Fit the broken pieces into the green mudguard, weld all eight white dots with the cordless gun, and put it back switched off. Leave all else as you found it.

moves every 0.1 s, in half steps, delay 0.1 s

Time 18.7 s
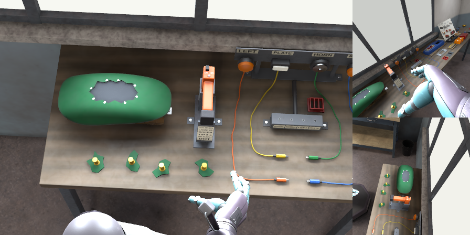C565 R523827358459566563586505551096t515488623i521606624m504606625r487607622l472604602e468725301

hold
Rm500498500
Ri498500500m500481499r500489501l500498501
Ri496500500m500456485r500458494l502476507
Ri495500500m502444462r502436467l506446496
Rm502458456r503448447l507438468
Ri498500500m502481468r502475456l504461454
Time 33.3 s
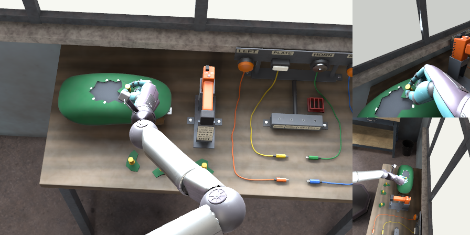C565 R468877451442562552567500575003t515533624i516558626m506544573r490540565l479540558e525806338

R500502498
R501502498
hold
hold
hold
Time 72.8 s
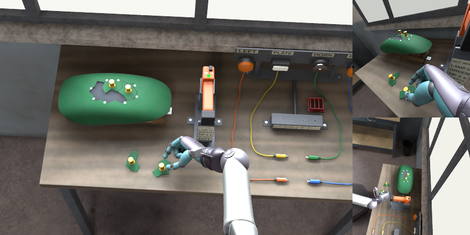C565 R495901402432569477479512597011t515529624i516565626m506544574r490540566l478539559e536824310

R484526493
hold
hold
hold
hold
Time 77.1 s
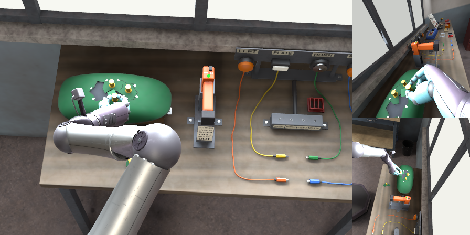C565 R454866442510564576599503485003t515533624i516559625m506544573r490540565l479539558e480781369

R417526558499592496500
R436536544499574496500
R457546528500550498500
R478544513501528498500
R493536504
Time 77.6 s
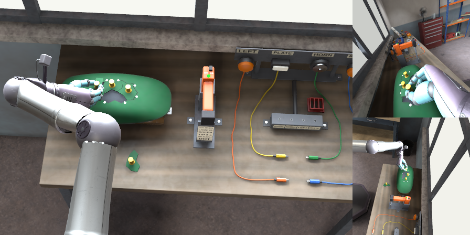C565 R443873450544564563581501442003t515533624i516559625m506544573r490540565l479539558e453802379

R500524500
hold
hold
R502500500
hold
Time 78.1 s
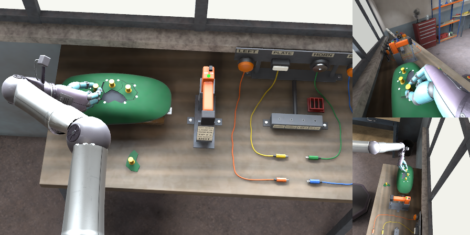C565 R443876450546563563580501440003t515533624i516559625m506544573r490540565l479539558e451805379

hold
hold
hold
hold
R505498497
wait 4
R501500498
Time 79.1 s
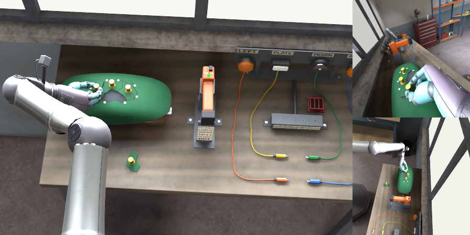C565 R443876450546563563580501440003t515533624i516559625m506544573r490540565l479539558e452805379

R501500498500502502500
R501502498
R501502498
R501504498
R501504498
R501504498
hold
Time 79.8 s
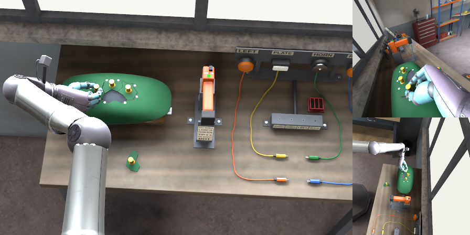C565 R443877450546563562580501440003t515533624i516559625m506544573r490540565l479539558e451806380

R501502498
R501502498
hold
hold
hold
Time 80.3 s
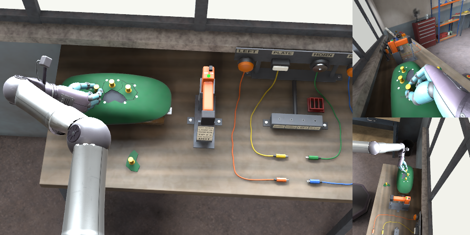C565 R443878450546563562580501440003t515533624i516559625m506544573r490540565l479539558e451806380

Ri500499500
Rt500501500
Rt500499500i500501500
Rt500496500i500503500
Rt500495500i499505500
Rt500497500
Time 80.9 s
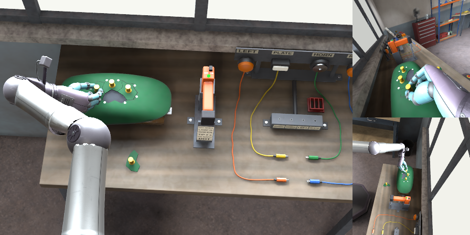C565 R443878450546563562580501440006t515531624i516560626m506544573r490540565l479539558e451806380

Rt500498500i499504500m500500501r500500501l500500501
hold
Rm500500501
Ri500501500
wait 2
R501490498
R503480497500498500500
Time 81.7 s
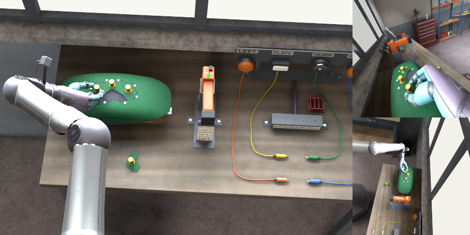C565 R443878450546563562580501440011t515528624i515565626m507544574r490540566l479539559e451806380

R508466490498490500500
R518456479498478500500
R533460464498458500500
R547470446498442500500
R560484431496424499500
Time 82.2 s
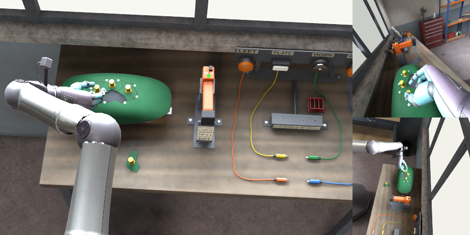C565 R447871446531564570591501459011t515528624i515565626m507544574r490540566l479539559e462795377

R568496421496412499500e641398436
R570508414493404497500e644408423
R571518410493402497500
R569526410493400497500
R568534410493400497500
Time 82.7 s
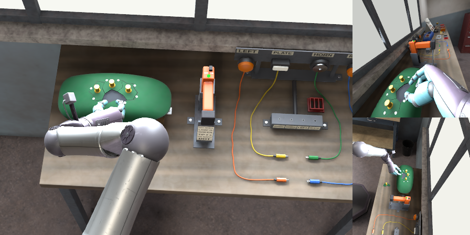C565 R459873431485566574598498522011t515528624i515565626m507544574r490540566l479539559e489777363

R566540413495400497500
R563544416495400497500e636492376
R561550416495402497500e657530353
R561554418497402495500e675580318
R559556425499408494500e672624294
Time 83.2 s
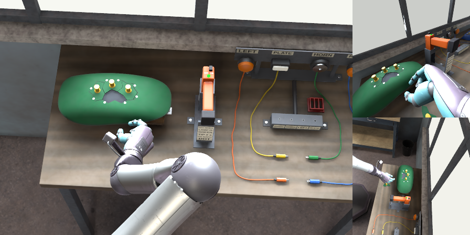C565 R469882415445568547564498577011t515528624i515565626m507544574r490540566l479539559e517776339

R553552436503420495500e649660283
R549548447503430495500e611700281
R546544459503442495500
R544538467503452493500
R536528477503466495500
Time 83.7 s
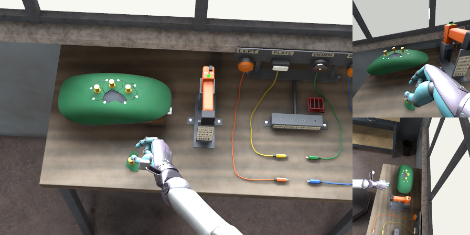C565 R476891405432570522528497596011t515528624i515565626m507544574r490540566l479539559e538812300

R524516486
hold
hold
hold
hold
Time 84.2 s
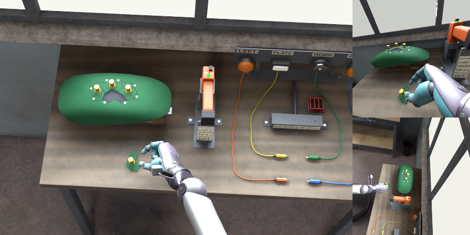C565 R479893403431570517519496598011t515528624i515565626m507544574r490540566l479539559e537826290

hold
hold
hold
R496500499
R494500499
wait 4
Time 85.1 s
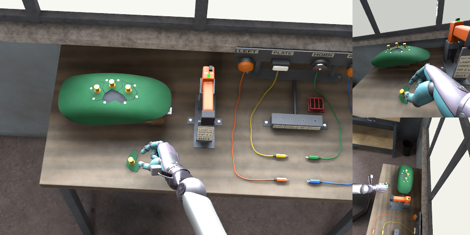C565 R478893403431570517519496598011t515528624i515565626m507544574r490540566l479539559e537826291

R492506500
R484518502
R472534504501500498500
R463548509
R459552508
R463548507
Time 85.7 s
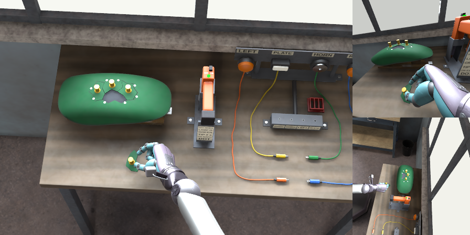C565 R473900405431571517519495598011t515528624i515565626m507544574r490540566l479539559e537827296

R470538505
R480524503
R488514501
hold
hold
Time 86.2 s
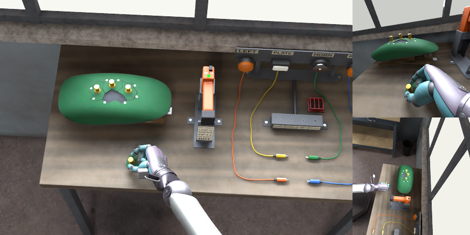C565 R469905405431571517519495598011t515528624i515565626m507544574r490540566l479539559e536829300

hold
hold
R500498500t500505500i500494500
R502498500
Ri501494500
Rt500504500i501494500
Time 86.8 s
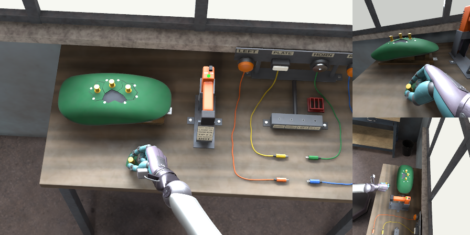C565 R470905405432571517519495598004t515533624i516560626m507544574r490540566l479539559e536829300

Rt500504500i501494500
Rt500501500i500498499
Ri500498499
Rm500500499r500500499l500500499
R498498499
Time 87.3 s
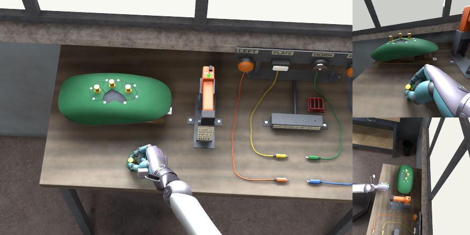C565 R470905405432571517519495598003t515533625i516558626m507544573r490540565l479539559e536829300

R498490499
R498482499
R500466498i500499499
R500456498
R500454498
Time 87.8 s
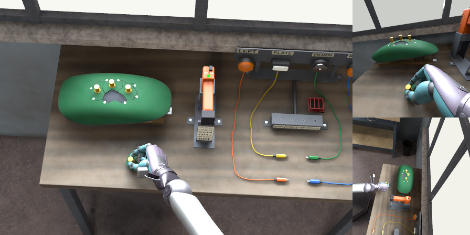C565 R470901406432571517519495598003t515533625i516558625m507544573r490540565l478539558e537825301

R498462499
R498474499
R498486499
hold
hold
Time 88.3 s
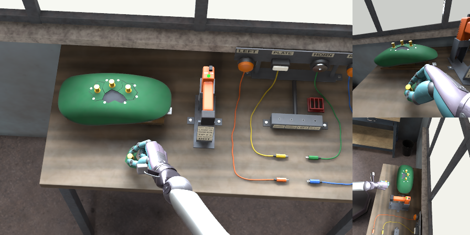C565 R470896406432571517519495598003t515533625i516558625m507544573r490540565l478539558e538819302

hold
R495484505498510500500
R489464515498522500500e482356599
R484440528497540503500
R480424539497554503500e407270675
R481414550497568503500e365278679
